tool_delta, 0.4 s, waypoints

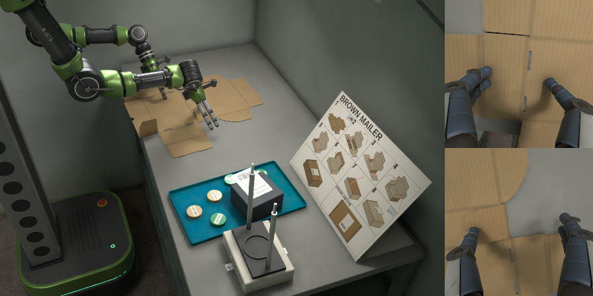R -58 972 1302, 33 94 1, 35 -12 -93, 126, tips 0 -77 144, 12 74 147, -12 75 146. L -254 994 1513, 22 97 11, 38 2 -92, 90, tips 0 54 145, 12 -52 147, -12 -55 145. Base. Camera 1814, 0 66 75, 100 0 0

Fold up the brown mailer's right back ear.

R474518458500500500499t500502501i500500500m500499500 L494499510500500500498t500500500i500500500m500502501 B500500500
